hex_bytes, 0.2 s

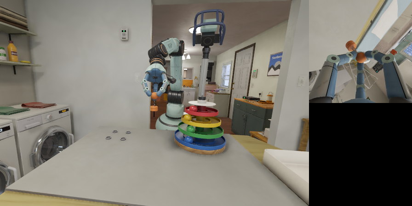R -1 57 528, -6 73 -68, -6 -68 -73, 22, tips 0 -19 147, 18 11 146, -15 9 147. Base. Camera 321, 0 17 99, 100 -2 0

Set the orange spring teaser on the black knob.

9C77DD6717F0869780F22800800800800800800800800800800800800
